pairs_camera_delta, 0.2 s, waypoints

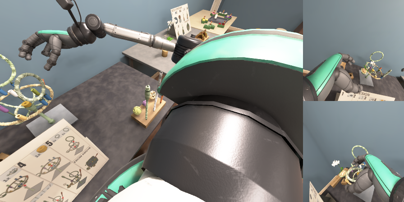R -371 -131 350, -45 89 -7, -89 -45 5, 68, tips 15 5 125, 23 89 126, 6 88 126, -10 40 66, -21 39 60. L -538 211 -10, 19 -32 93, 97 23 -12, 76, tips 15 -1 124, 24 -92 125, 6 -93 125, -10 -40 66, -21 -39 60. Base. Head -55 50. Camera 635, 5 -61 -79

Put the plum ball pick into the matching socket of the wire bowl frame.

R: position x=+49 y=+5 z=+30 rotation rx=-0.7 ry=-0.7 rz=-0.9 grip=+1 thumb thumb_x=+0 thumb_y=+0 thumb_z=+0 index index_x=+0 index_y=+0 index_z=+0 middle middle_x=+0 middle_y=+0 middle_z=+0 ring ring_x=+0 ring_y=+0 ring_z=+0 little little_x=+0 little_y=+0 little_z=+0 | L: position x=+0 y=+1 z=+1 rotation rx=+0.0 ry=+0.3 rz=-0.4 grip=-1 index index_x=+0 index_y=+0 index_z=+0 middle middle_x=+0 middle_y=+0 middle_z=+0 ring ring_x=+0 ring_y=+0 ring_z=+0 little little_x=+0 little_y=+0 little_z=-1 | base forward=+0 left=+1 turn_left=+0.0
